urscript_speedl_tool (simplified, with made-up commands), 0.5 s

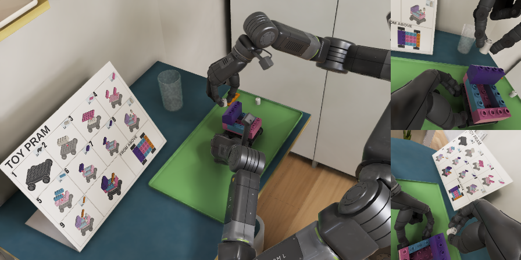R 8 868 958, -2 100 0, -97 -2 -23, 7, tips 15 33 124, 24 56 126, 6 55 125, -10 43 56, -22 42 51. L 33 993 913, 36 64 68, 91 -11 -39, 44, tips 16 -17 124, 24 -77 125, 7 -77 125, -10 -40 66, -21 -39 59. Base. Camera 1034, -6 71 70, 100 8 0

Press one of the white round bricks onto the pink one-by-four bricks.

right: speedl(in_tool([0.035, -0.168, 0.078, -0.04, 0.00, 0.66]), a=5)
right: rq_move(255)
right: set_thumb([0.000, 0.000, 0.000])
right: set_index([0.000, 0.000, 0.000])
right: set_middle([0.000, 0.000, 0.000])
right: set_ring([0.000, 0.000, 0.000])
right: set_little([0.000, 0.000, 0.000])
left: speedl(in_tool([0.001, 0.001, 0.001, 0.00, 0.00, 0.00]), a=5)
left: rq_move(138)
left: set_thumb([0.000, 0.000, 0.000])
left: set_index([0.000, 0.000, 0.000])
left: set_middle([0.000, 0.000, 0.000])
left: set_ring([0.000, 0.000, 0.000])
left: set_little([0.000, 0.000, 0.000])
set_base([0.000, 0.000, 0.000])
